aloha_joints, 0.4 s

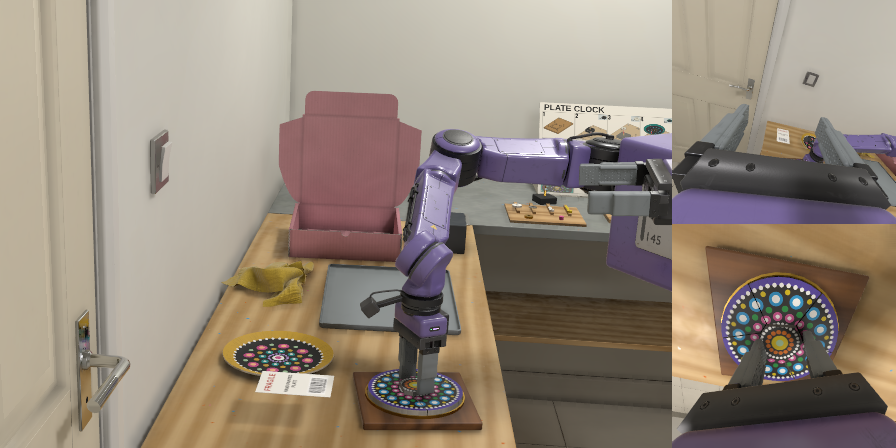R joints 95 33 69 85 72 86 33, 555 -153 43, 0 0 -100, -13 -99 0, 53. L joints 142 78 57 130 60 20 46, 528 160 440, 78 -62 -7, -61 -78 12, 94. Torso joints 725. Camera 1474 1046 742, -51 -81 -28, -85 52 4
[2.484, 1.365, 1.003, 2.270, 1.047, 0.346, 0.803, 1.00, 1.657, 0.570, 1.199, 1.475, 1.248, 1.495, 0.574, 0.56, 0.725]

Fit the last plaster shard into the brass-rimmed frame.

[2.484, 1.365, 1.003, 2.270, 1.046, 0.346, 0.803, 1.00, 1.651, 0.569, 1.198, 1.473, 1.246, 1.488, 0.576, 0.72, 0.725]
